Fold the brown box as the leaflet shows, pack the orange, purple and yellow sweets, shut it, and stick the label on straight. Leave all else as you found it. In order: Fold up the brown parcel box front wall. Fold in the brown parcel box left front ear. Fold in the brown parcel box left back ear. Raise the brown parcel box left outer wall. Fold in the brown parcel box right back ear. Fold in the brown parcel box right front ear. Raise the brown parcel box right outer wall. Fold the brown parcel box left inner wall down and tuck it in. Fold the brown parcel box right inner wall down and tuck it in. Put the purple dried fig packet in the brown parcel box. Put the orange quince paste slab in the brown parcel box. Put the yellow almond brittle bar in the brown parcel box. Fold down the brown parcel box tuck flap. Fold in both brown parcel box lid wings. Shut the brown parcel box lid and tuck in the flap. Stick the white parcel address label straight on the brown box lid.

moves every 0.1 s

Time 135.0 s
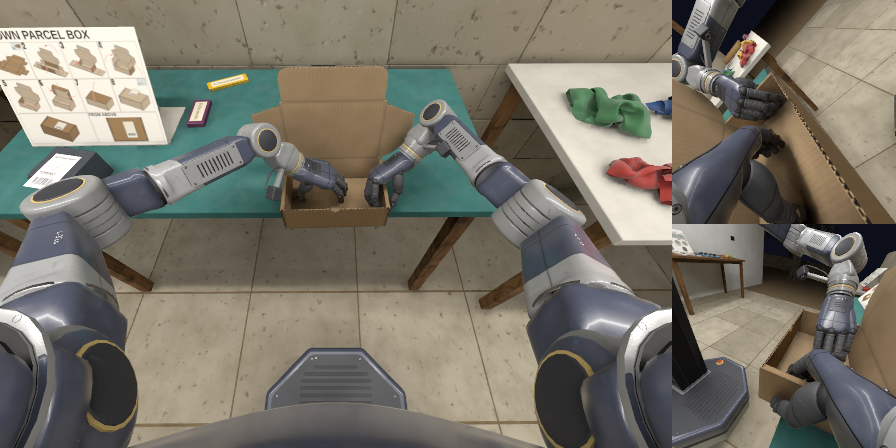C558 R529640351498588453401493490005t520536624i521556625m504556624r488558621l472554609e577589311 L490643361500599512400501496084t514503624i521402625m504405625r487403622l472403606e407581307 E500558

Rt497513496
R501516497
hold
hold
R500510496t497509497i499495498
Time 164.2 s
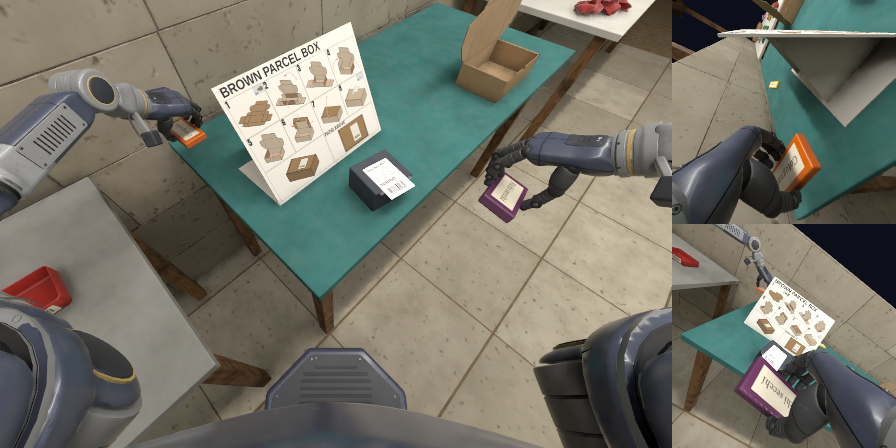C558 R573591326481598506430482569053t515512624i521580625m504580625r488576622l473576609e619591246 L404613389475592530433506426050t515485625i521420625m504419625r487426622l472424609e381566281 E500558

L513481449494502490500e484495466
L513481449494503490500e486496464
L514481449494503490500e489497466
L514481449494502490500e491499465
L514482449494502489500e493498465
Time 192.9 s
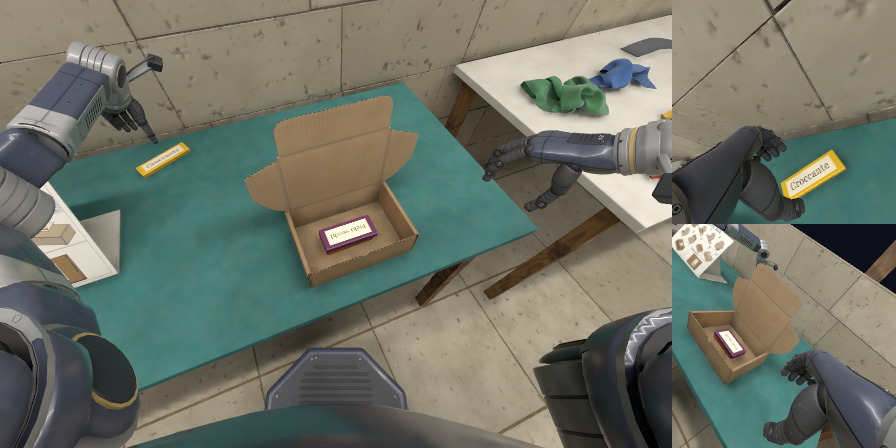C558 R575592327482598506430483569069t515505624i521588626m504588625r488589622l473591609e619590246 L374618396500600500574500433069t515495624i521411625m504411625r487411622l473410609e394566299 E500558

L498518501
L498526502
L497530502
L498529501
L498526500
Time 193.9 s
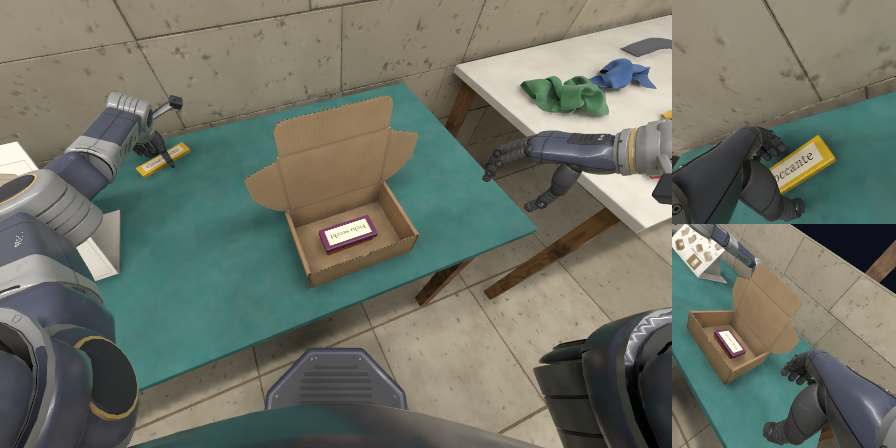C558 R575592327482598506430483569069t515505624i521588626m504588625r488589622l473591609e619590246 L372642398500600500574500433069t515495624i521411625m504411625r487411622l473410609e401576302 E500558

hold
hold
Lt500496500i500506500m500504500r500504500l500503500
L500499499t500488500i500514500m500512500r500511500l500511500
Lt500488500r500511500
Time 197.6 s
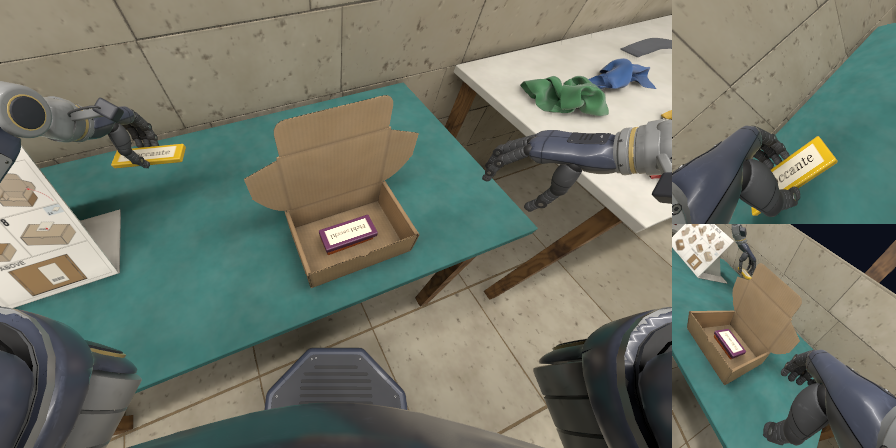C558 R575592327482598506430483569069t515505624i521588626m504588625r488589622l473591609e619590247 L398603361507599508505507400040t515482624i521427625m503427625r488427622l473431609e374572256 E500558

L519490473502518498500e499505481
L519490472502519499500e500504483
L519490472502519499500e501506484
L519490472502518498500e502508486
L519491472502518498500e502508487
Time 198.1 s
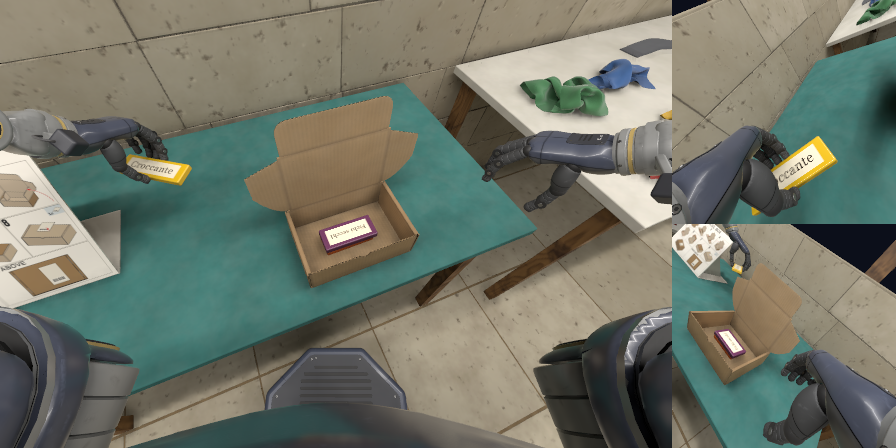C558 R575592327482598506430483569069t515505624i521588626m504588625r488589622l473591609e619590247 L409598345512599508468512406040t515482624i521427625m503427625r488427622l473431609e374576246 E500558

L519490472502518499500
L519490473502518499500
L519490473501518498500
L518491473501518498500m501507498r500502500
L515492477501515499500
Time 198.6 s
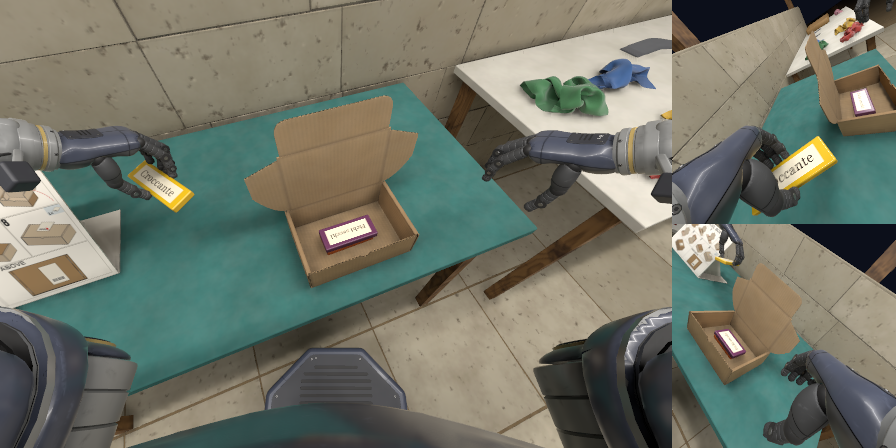C558 R575592327482598506430483569069t515505624i521588626m504588625r488589622l473591609e619590247 L420593331517598507439516423040t515482624i521427625m504427625r488427622l473431609e375580241 E500558

L512494482501512499500e500500496
L506496490e500499498
L502498496500502500500
hold
hold
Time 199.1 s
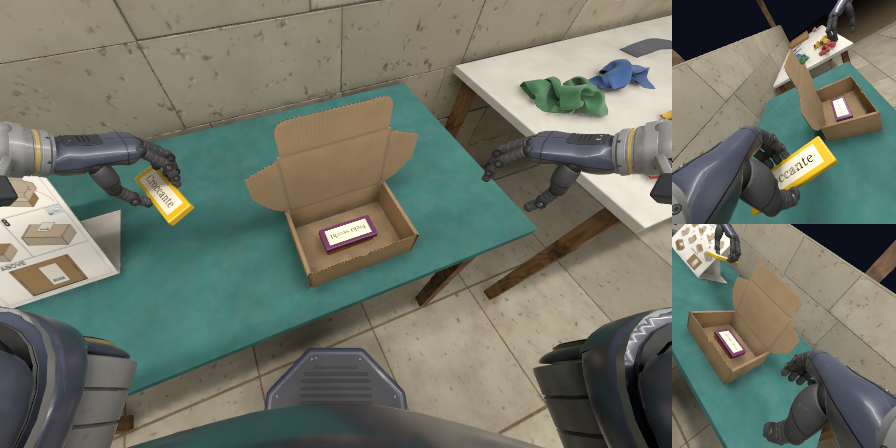C558 R575592327482598506430483569069t515505624i521588626m504588625r488589622l473591609e619590247 L423592326518598506431517430040t515482624i521427625m504427625r488427622l473431609e376580240 E500558

hold
B496496504
B489488511
B481480518
B474472524
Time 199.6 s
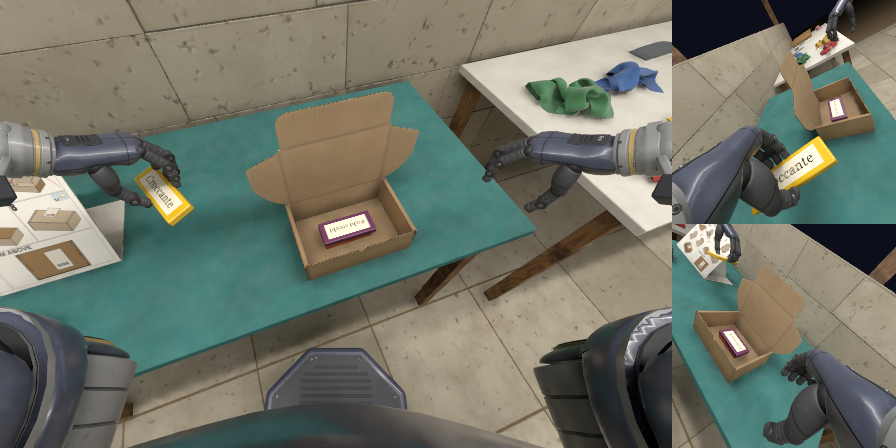C559 R575592326482598506430483569069t515505624i521588626m504588625r488589622l473591609e619590246 L423592325518598506431517430040t515482624i521427625m504427625r488426622l473431609e375580241 E500558

B468465530
B463460536
B459456540
B457453542
B457451542
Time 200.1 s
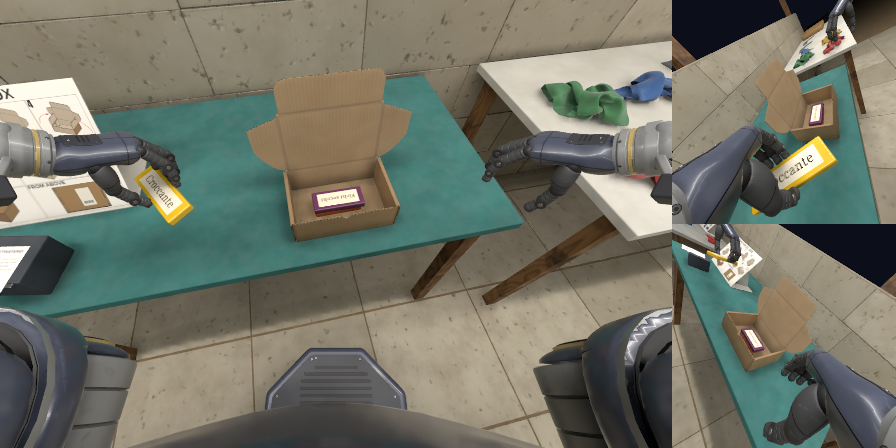C558 R575592327482598506430483569069t515505624i521588626m504588625r488589622l473591609e620590247 L423592326518598506431517430040t515482624i521427625m504427625r488426622l473431609e376580240 E500558

B457451542
B458454541
B461457538
B465462534
B471468529
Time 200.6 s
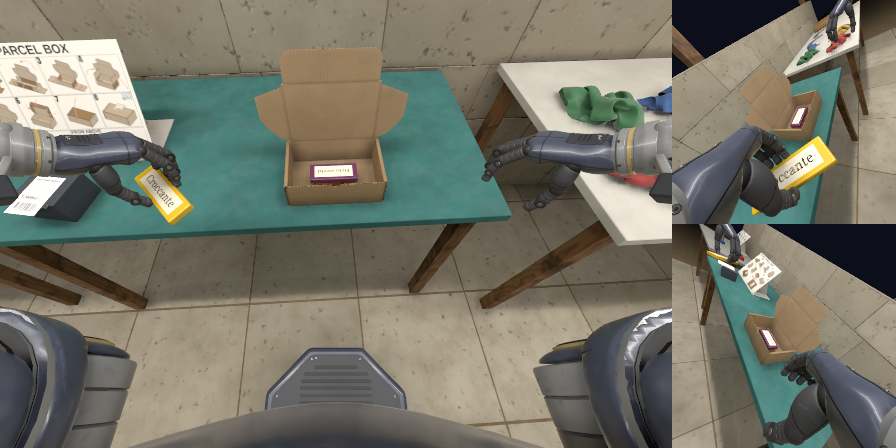C558 R575592327482598506430483569069t515505624i521588626m504588625r488589622l473591609e617590248 L423591326518598506431517430040t515482624i521427625m504427625r488426622l473431609e373580244 E500558

B477476522
B484483515
B492492508
hold
hold
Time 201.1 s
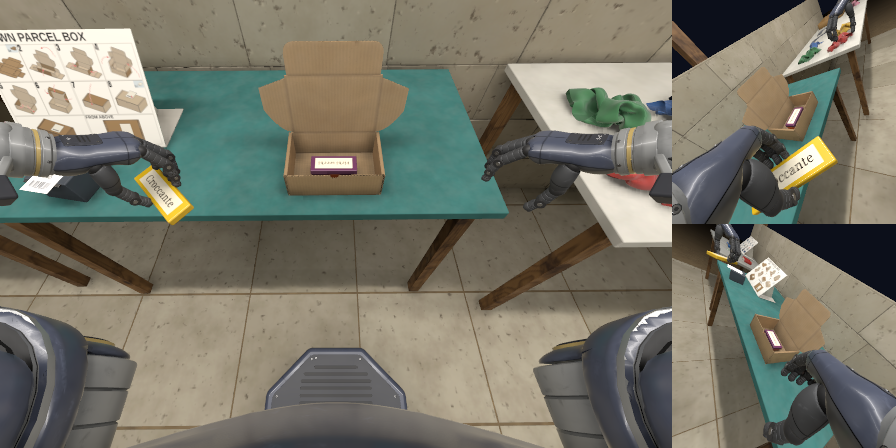C558 R575592327482598506430483569069t515505624i521588626m504588625r488589622l473591609e619590247 L423592326518598506431517430039t515482624i521427625m504427625r488426622l473431609e375580240 E500558

Lt501479495r499503499
hold
hold
L512501507500496501500
L523505519499493501500
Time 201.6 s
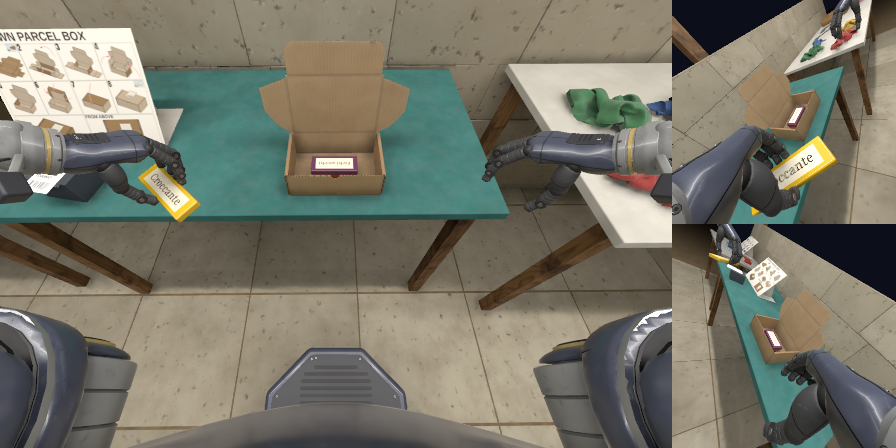C558 R575592327482598506430483569069t515505624i521588626m504588625r488589622l473591609e619590247 L426592329517598506433516427039t515482624i521427625m504427625r487427622l473431609e375580242 E500558

L533508528498490502500
L539509532498487502500e497482539
L542509534498486503500r501502500
L543509534499486503500
L543509535499485502500
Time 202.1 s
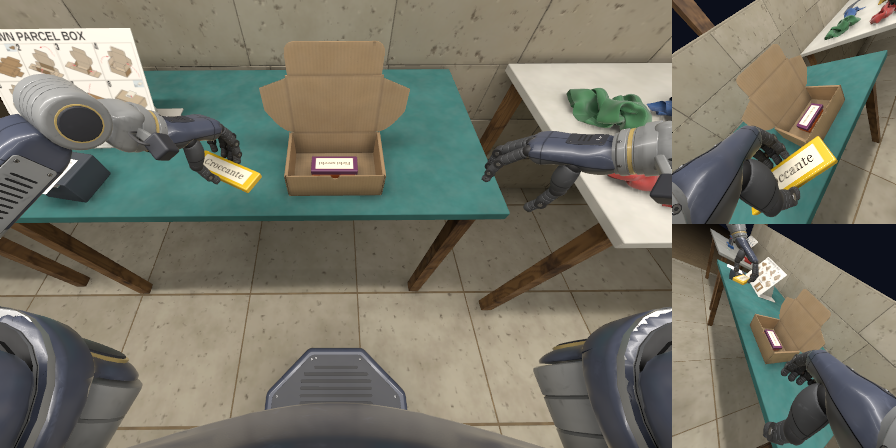C558 R575592327482598506430483569069t515505624i521588626m504588625r488589622l473591609e619590247 L447598347511599505452510413039t515482624i521427625m504427625r487427622l473431609e375571264 E500558

L543509535499485502500
L542509535499486503500e526484560
L542509535498486503500e535485560
L543509535498485503500e540490556
L543509535499485503500e547493552
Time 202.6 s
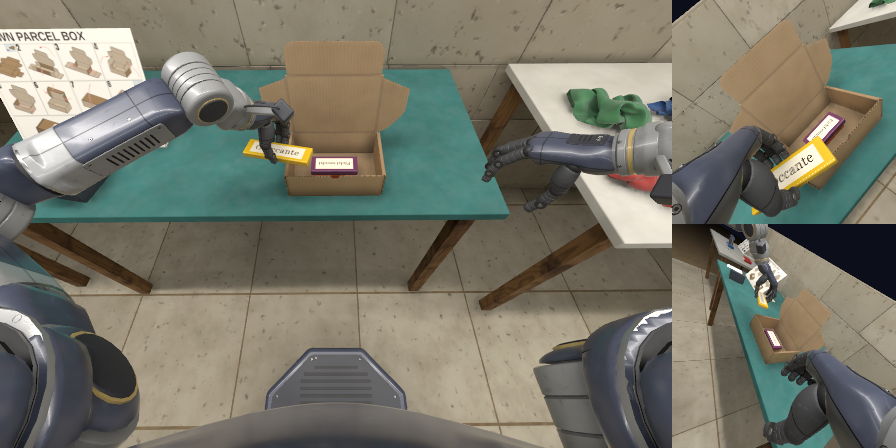C558 R575592327482598506430483569069t515505624i521588626m504588625r488589622l473591609e619590246 L470604366505600503476504403039t515482624i521427625m504427625r487427622l473431609e391563296 E500558

L542509535499486503500e551494546
L541510535499486502500e555496540
L539512532499487502500e556499533
L536516528499489502500e553503525
L531525521499492501500e545509517
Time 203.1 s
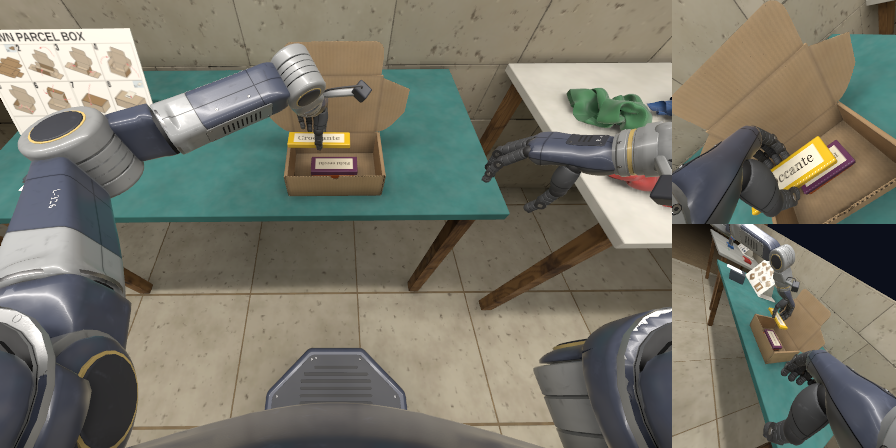C558 R575592327482598506430483569069t515505624i521588626m504588625r488589622l473591609e619590246 L489610382501600500497500400039t515482624i521427625m504427625r487427622l473431609e419562316 E500558

L526534515500496501500e536514510
L517536509e525517505
L509535504e514516501
L503530501
L500523500
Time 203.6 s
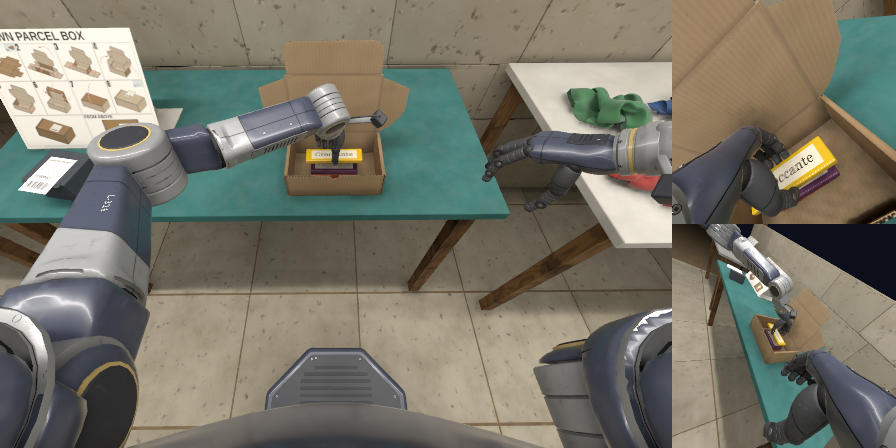C558 R575592327482598506430483569069t515505624i521588626m504588625r488589622l473591609e619590246 L498629387500600500501500400039t515482624i521427625m504427625r487427622l473431609e431570318 E500558

L499516499
L499510499t501484497i500509498m500505499r500502500
L499504499t500495500i500503500m500502500r500501500
Lt500501500i500499500m500499500r500499500l500499500
Lt500502500i500498500m500498500r500498500l500497500
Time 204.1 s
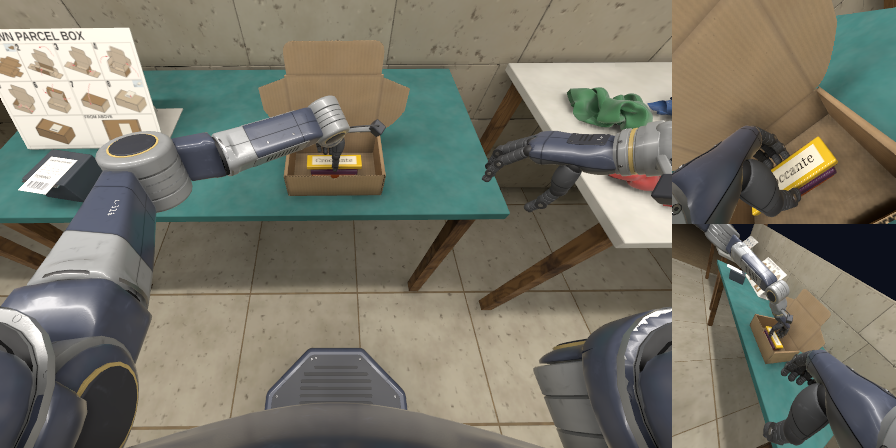C558 R575592327482598506430483569069t515505624i521588626m504588625r488589622l473591609e619590246 L498633387500600500500500400042t515484625i521426626m504426626r487426622l472431609e432573318 E500558

Lt500503500i500497500m500496500r500496500l500496500
Lt500504500i500496500m500496500r500495500l500495500
Lt500505500i500493500m500494500r500492500l501489500
L499500499m500495500r500494500
Lt500502500
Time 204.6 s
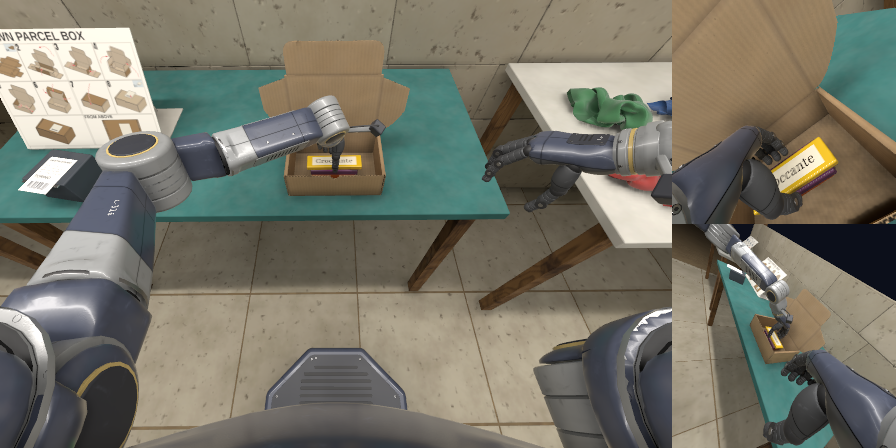C558 R575592327482598506430483569069t515505624i521588626m504588625r488589622l473591609e619590246 L498633387500600500500500400054t515488625i521419626m504419626r487418622l473420609e432573318 E500558

Ll499495500
Ll499497500
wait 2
Lt500499500
L499499499
L498499499
hold
L498499499
hold
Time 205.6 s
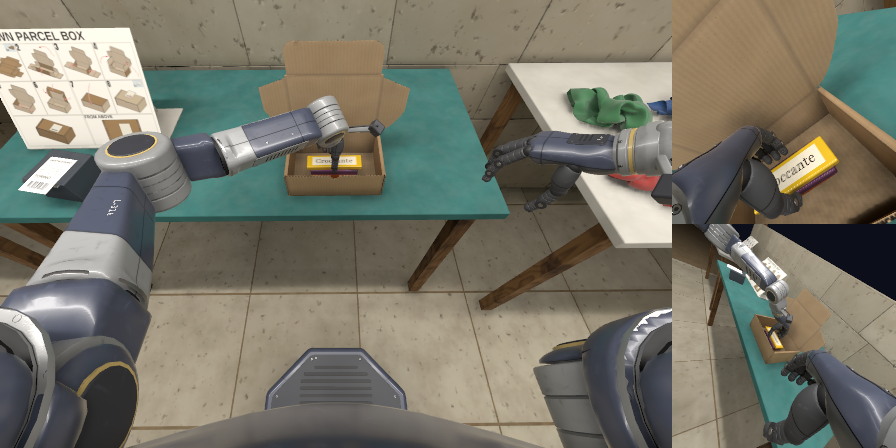C558 R575592327482598506430483569069t515505624i521588626m504588625r488589622l473591609e619590246 L498633387500600500500500400055t515489625i521418626m504418625r487417622l472416609e431573318 E500558

hold
L499490499
L499479499
L496469498e495484502
L492464496e491481501
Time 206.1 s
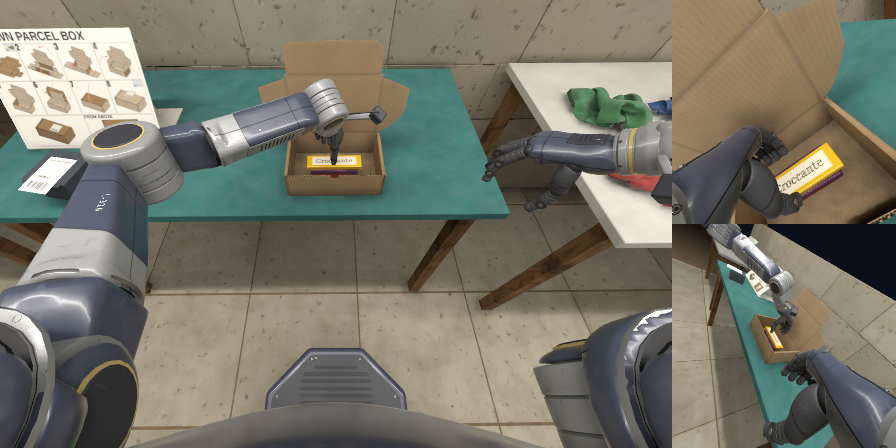C558 R575592327482598506430483569069t515505624i521588626m504588625r488589622l473591609e619590246 L497624387500600500501500400055t515488625i521418626m504418625r487417622l472416609e430569318 E500558

L482463493e483483498
L474465488e474486494
L466468483500501499500e463486488
L461470479500504499500
L459477472501509499500
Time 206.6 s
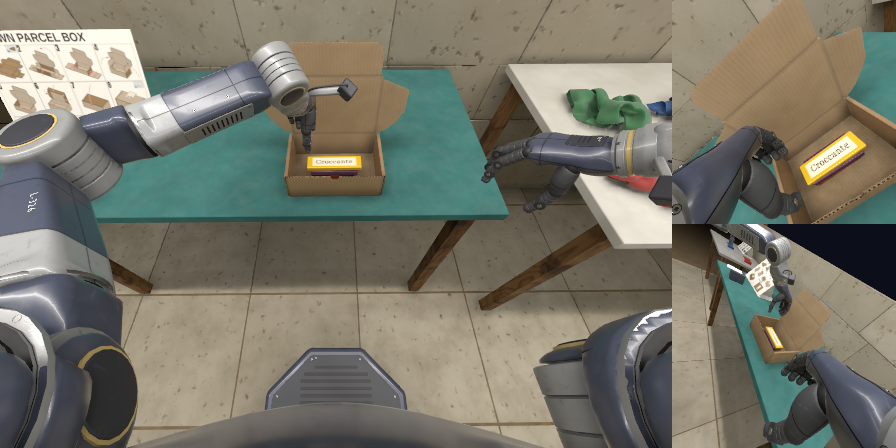C558 R575593327482598506430483569069t515505624i521588626m504588625r488589622l473591609e619590246 L481607379501600501496501400055t515488625i521418626m504418625r487417622l472416609e413561313 E500558

L459485466502513498500
L459488463502514497500e447505459
L459490462502515497500e449505452
L459490461502516497500e455509447
L460490462502516497500e461511443
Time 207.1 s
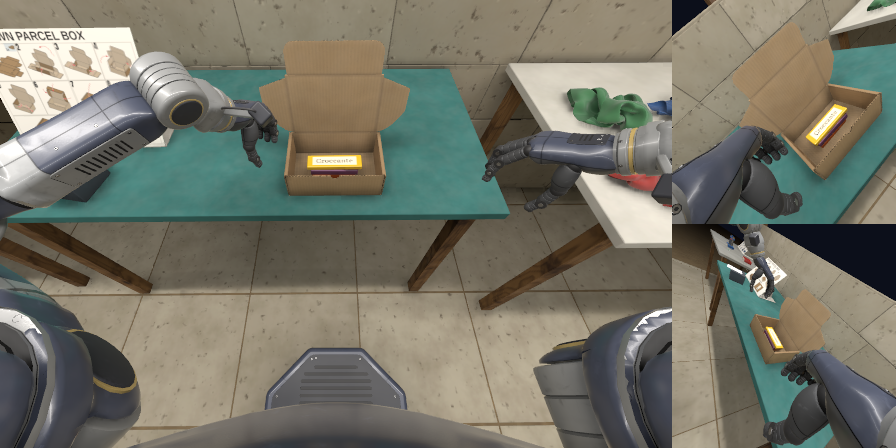C558 R575592327482598506430483569069t515505624i521588626m504588625r488589622l473591609e619590246 L459600359506600505469507405055t515488625i521418626m504418625r487417622l472416609e386564290 E500558

L460490462502516497500
L459490462502516497500
L459490462502516497500
L459490463502516497500
L460490463502516496500
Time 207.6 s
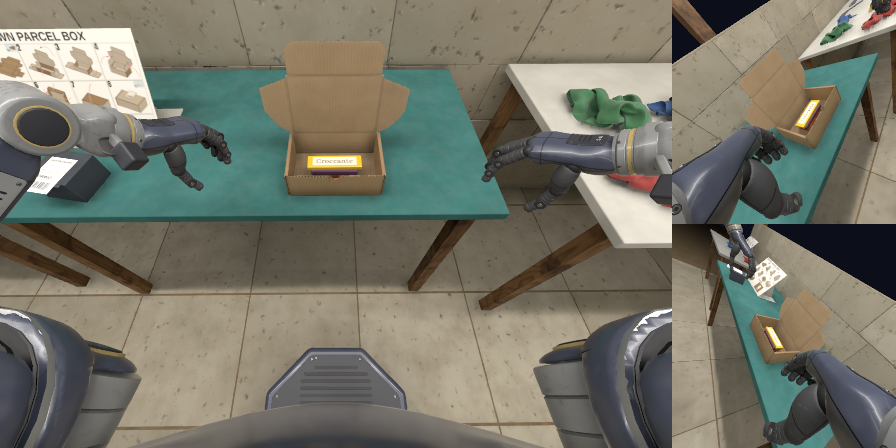C558 R575592327482598506430483569069t515505624i521588626m504588625r488589622l473591609e619590247 L440595341512599507446513417055t515488625i521418626m504418625r487417622l472416609e374573257 E500558

L461490464501516496500e500517455
L466491469501513497500
L474493476501510498500
L485496487501506499500
L495499496
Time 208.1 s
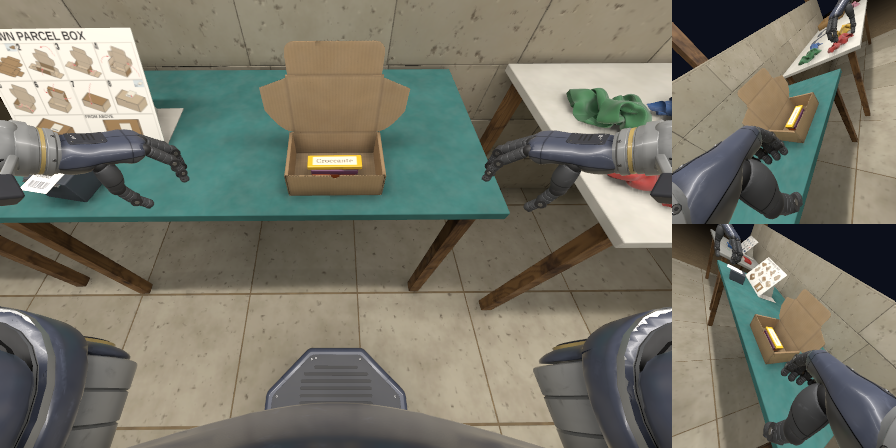C558 R575592327482598506430483569069t515505624i521588626m504588625r488589622l473591609e619590247 L424591327518598507430518431055t515488625i521418626m504418625r487417622l472416609e375579241 E500558

hold
L500500499499500500500
hold
hold
Lt516493501i501490499m500496501
Lt543470493i502471494m500484501r499489500l499496499
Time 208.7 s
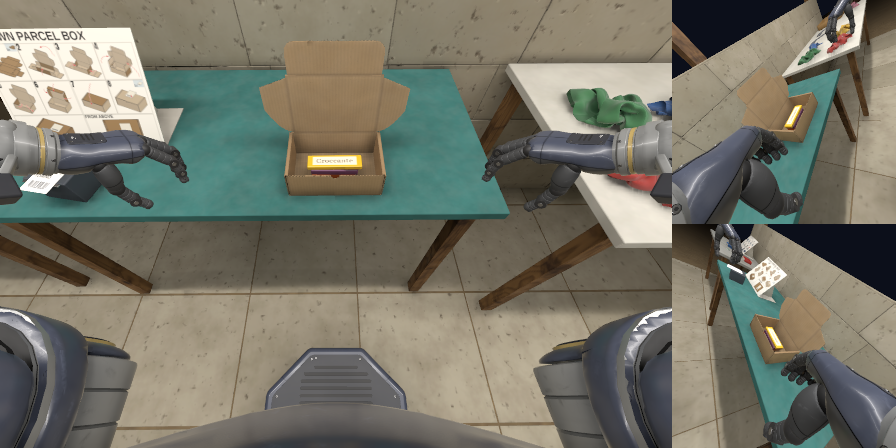C558 R575592327482598506430483569069t515505624i521588626m504588625r488589622l473591609e619590247 L424591326518598506430518430056t517488625i521416626m504417626r487417622l472416609e375579241 E500558

Lt554447477i504453483m500457497r498475498l495486495
Lt538431460i505452475m500443484r497455488l492476489
Lt502432454i503471482m501452480r496451477l490470482
Lt484455468i502488490r497465479l492475481
Lt483478485i501494493m500490491
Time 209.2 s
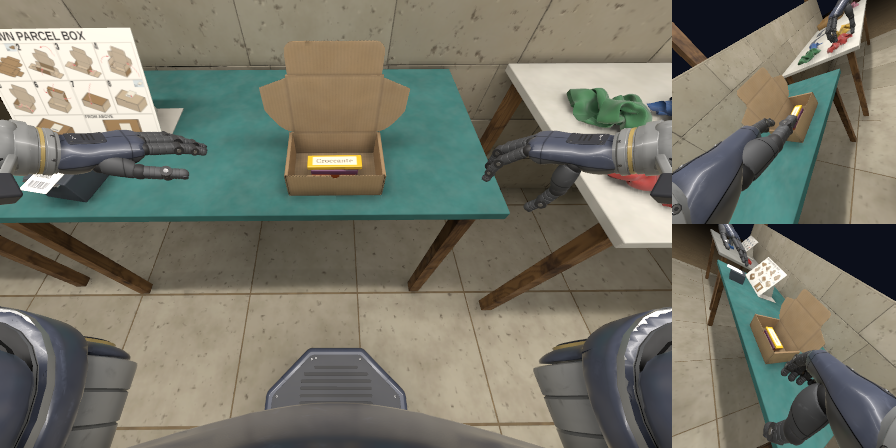C558 R575592327482598506430483569069t515505624i521588626m504588625r488589622l473591609e619590247 L424591326518598506430518430034t570409582i526362603m504356611r484366607l463387596e375579241 E500558

Lt492494497m500493493r499494494l498494493
Ri500501500 Lt497498500
Rt516507501i500510498m500505501r499501500 Lm500496496
Rt544532494i502523494m500518500r499511499l498503499
Rt556557478i504541483m500544493r498527496l495512495 Lt502500500
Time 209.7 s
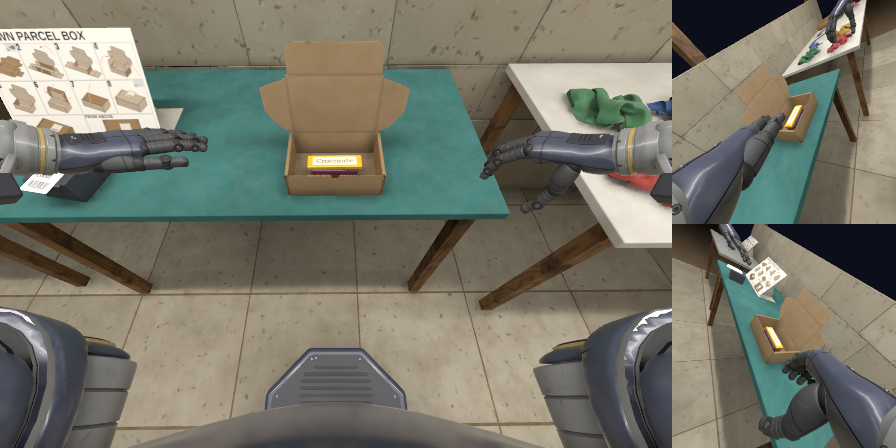C558 R575592327482598506430483569069t532512625i522598624m504594626r487591622l473591608e619590247 L424591326518598506430518430029t556396575i527357597m504347602r482355598l460377585e375579241 E500558

Rt539575460i504540479m500552483r496546483l491523486 Lt501500500
Rt500572454i503530479m500541481r496540481l490526481 Lt501500500
Rt486547468r497522486
Rt484523484i501508492m500510490r499510491 Lt501500500
Rt493508495m500506494r499507493l498505494 Lt499500500
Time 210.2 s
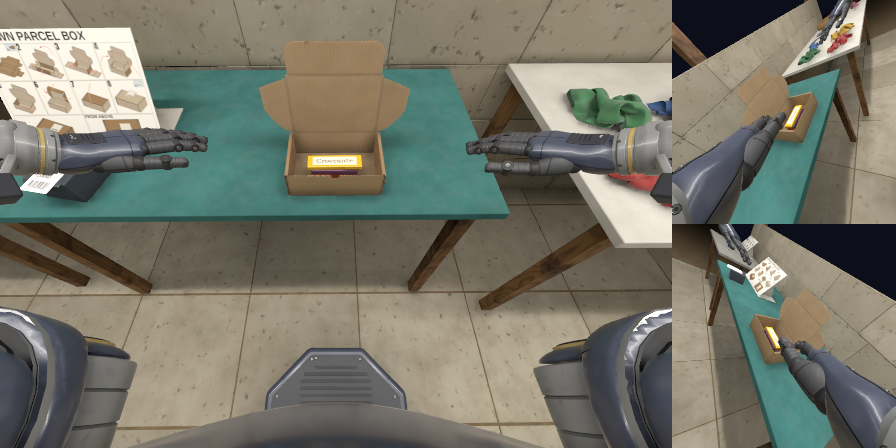C558 R575592327482598506430483569030t561601575i526641599m504649607r483639603l462618591e619590247 L424591326518598506430518430030t557397575i527357597m504347602r482355597l460377585e375579241 E500558

R499501501t495503498 L501499501
R491505508503502502500t496501500 L508496509500498501500t499499500
R483511517506504504500t497501501l499504495 L516492518500496501500
R475517526509505505500t493503501 L524488527499494502500e494476532
R469520532512506506500t499501500 L529486533499492502500t498499500e496470540
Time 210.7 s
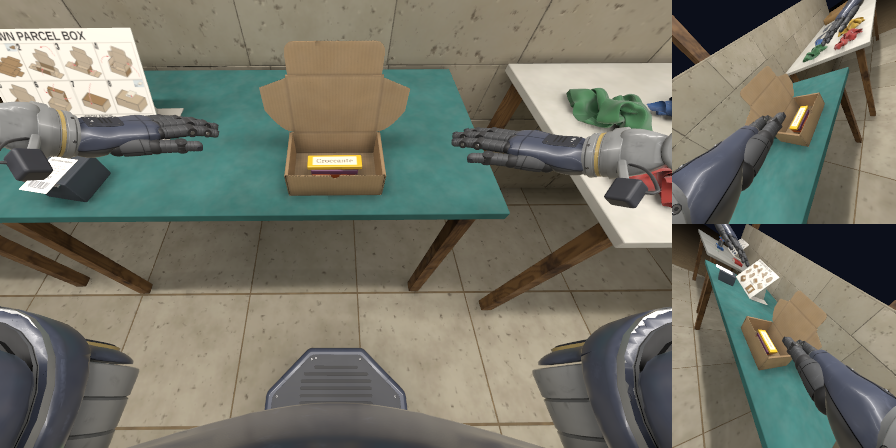C558 R568596335477596514435474571030t555604575i526644597m504653602r482645597l461620589e616597249 L431588334516598506434516426029t557397574i527357597m504347602r482355597l460377585e374574250 E500558

R467521533513506507500t498501500 L531485535500492502500t495498500e500471543
R466521533513507507500 L531484535500492502500e505471546
R466522533513507507500t502499500 L531484536500492502500t498499500e510469547
R466522533513507507500t501499500 L531484536500492502500t501500500
R466522534513507507500 L531484536500491502500
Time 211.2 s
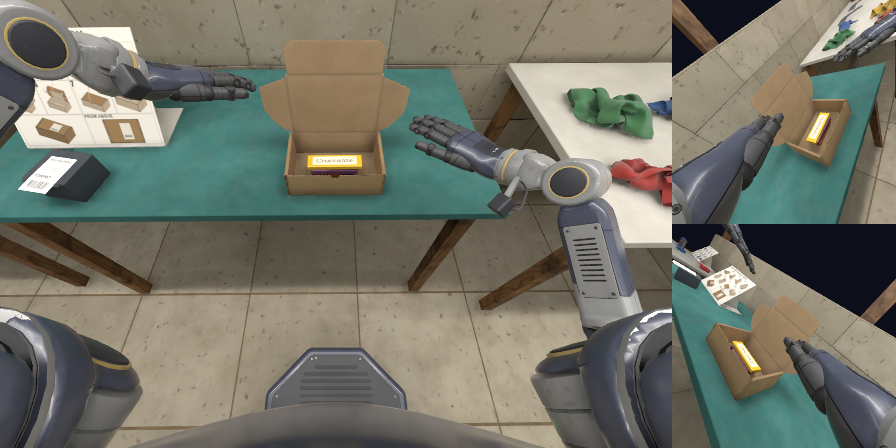C558 R549608354469587539449450570030t555604575i526644597m504653602r482645597l461621588e601613253 L447580354511599507445512417028t554395574i527357597m504347602r482355597l460377585e377557274 E500558

R466522534513507507500 L531484536500491503500t499500500
R466522535513507507500e468520507 L531484536500492503500t502501500
R467522534513507507500e472515509 L531484535500492502500t502501500
R471519530511506505500e478510511 L531485535500492502500
R476514525508505504500e485505515 L530485535501492502500
